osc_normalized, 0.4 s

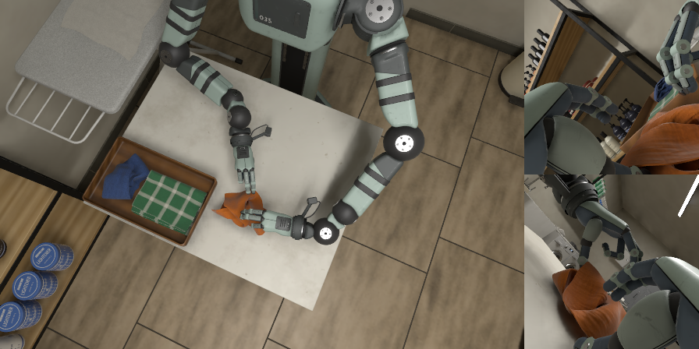R 484 72 38, 62 35 -70, 61 35 71, 52, tips 13 7 104, 20 72 105, 6 71 105, -8 34 55. L 574 124 73, 19 -69 -69, -18 67 -72, 62, tips 13 -2 104, 20 -76 105, 6 -76 105, -8 -34 55. Base. Camera 696 213 1065, -24 -11 -96, -41 91 -1

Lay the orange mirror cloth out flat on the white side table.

[0.000, 0.000, 0.000, 0.000, 0.000, 0.000, -0.30, 0.000, 0.000, 0.000, 0.000, 0.000, 0.000, 0.000, 0.000, 0.000, 0.000, 0.000, 0.000, -0.001, 0.016, -0.015, 0.000, 0.000, 0.000, -0.27, 0.000, -0.029, 0.000, 0.000, 0.037, 0.000, 0.000, 0.037, 0.000, 0.000, 0.000, 0.000, 0.000, 0.000, 0.000]
